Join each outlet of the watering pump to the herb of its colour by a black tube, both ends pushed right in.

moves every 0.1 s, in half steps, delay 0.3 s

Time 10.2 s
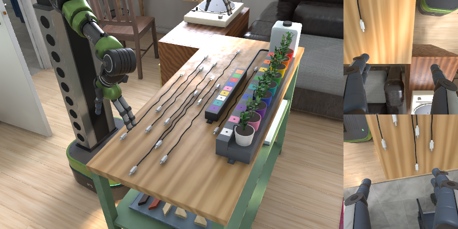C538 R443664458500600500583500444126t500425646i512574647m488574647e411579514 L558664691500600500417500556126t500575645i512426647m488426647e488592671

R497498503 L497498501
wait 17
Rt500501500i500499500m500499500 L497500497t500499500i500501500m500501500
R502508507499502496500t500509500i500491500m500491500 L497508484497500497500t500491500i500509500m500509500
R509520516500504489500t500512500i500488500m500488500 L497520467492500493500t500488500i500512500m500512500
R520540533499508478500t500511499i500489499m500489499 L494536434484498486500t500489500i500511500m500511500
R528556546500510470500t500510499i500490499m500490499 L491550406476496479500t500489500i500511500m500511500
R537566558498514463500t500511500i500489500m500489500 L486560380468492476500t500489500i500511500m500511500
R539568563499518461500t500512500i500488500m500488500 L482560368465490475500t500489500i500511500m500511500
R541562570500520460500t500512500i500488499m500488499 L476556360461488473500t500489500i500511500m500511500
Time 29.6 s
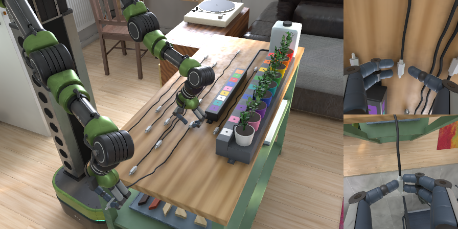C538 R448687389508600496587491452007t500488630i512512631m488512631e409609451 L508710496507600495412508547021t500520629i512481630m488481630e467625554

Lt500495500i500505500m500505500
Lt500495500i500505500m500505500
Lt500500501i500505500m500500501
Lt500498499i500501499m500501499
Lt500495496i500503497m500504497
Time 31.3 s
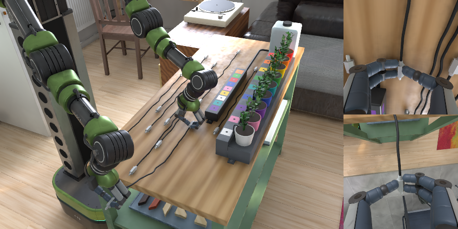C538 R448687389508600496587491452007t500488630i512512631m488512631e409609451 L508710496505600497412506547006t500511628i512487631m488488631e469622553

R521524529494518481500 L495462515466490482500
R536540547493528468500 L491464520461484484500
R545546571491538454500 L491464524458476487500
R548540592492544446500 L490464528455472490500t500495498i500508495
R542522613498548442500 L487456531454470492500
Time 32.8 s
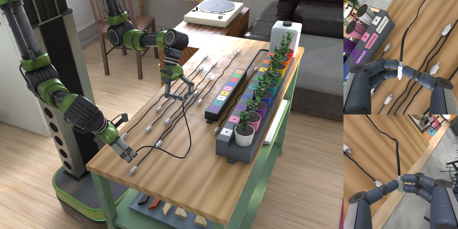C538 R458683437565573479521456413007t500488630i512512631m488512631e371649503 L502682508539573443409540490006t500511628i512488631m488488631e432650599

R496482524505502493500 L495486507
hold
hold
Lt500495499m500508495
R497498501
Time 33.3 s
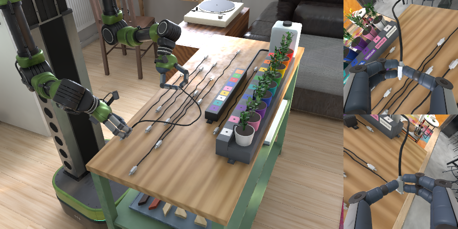C538 R456675450572566480510461409007t500488630i512512631m488512631e365650511 L499674511542566438410539480006t500511628i512488631m488488631e428650603

Rt500506498i500491493
hold
R498500499 L498500499
R499502497
L498500499
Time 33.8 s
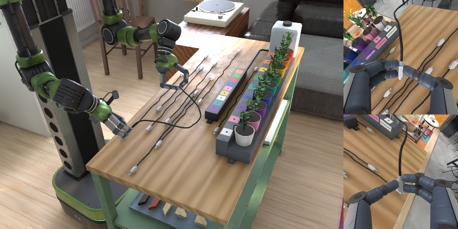C538 R456674450572566480510461409007t500487630i512512630m488512630e365650511 L499674511542566438410539480007t500512630i512488630m488488630e427650604

R498500499
hold
hold
Rt500507496m500494496
B500503501
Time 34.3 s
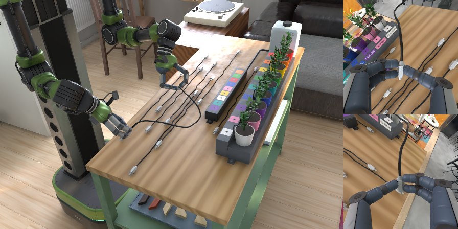C538 R456675449572566480511461409007t500487631i512512630m488511630e365650511 L499675511542566438410539481007t500512630i512488630m488488630e428650603

B500511503
B500523505
B500535507
Lt500493496m500507496 B500546510
B499555513
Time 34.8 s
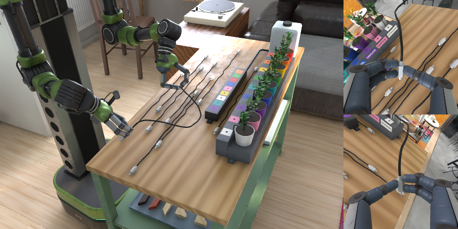C538 R460675454573566481511461409007t500487630i512512630m488512630e368650514 L503674516543566439410540480007t500512630i512488630m488488630e430650608

B499561514
B499565515
B499566515
B499565515
B499562514
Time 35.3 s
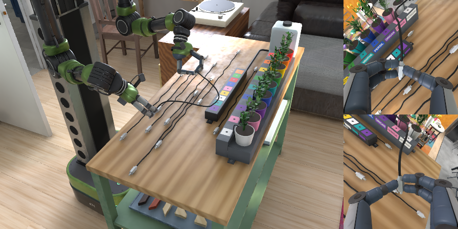C538 R481675482573566484515461409007t500487630i512512630m488512630e387650538 L521675546545566441411539476007t500512629i512488630m488488630e444650634

B499557513
B499549511
B500540509
B500529507
L496498494501498498500 B500517504
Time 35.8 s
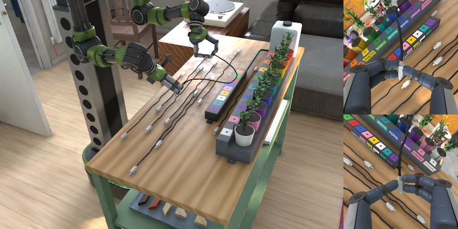C538 R503675514574566487520461410007t500487630i512512630m488512630e406650565 L540675580548566443412539471007t500512629i512488630m488488630e459650664

hold
hold
hold
hold
Rt500508496i500492495
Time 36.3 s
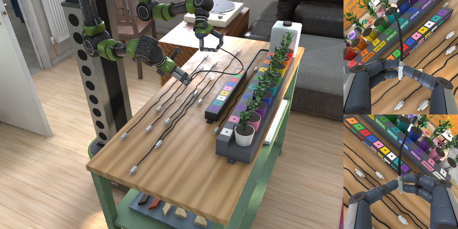C538 R508675522574566489521461410007t500487630i512512630m488512630e411650572 L544675588550566444413539470007t500512629i512488630m488488630e462650672

hold
hold
hold
hold
R506500508501500496500 L495496483492502499500
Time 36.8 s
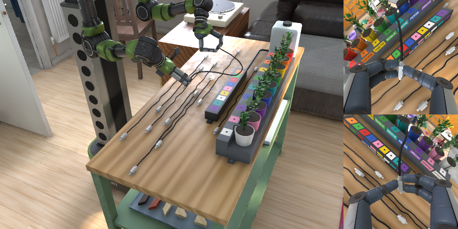C538 R508675522574566489521461410007t500487630i512512630m488512630e411650572 L544675588550566444413539469007t500512629i512488630m488488630e462650672

R518498521505498491500 L494494464482506498500
R534498542511498483500 L492488433463508497500
R549498560515496476500 L492482410446508496500
R556496575522496469500 L496476399432502495500
R560494581525498466500 L504472401425494494500
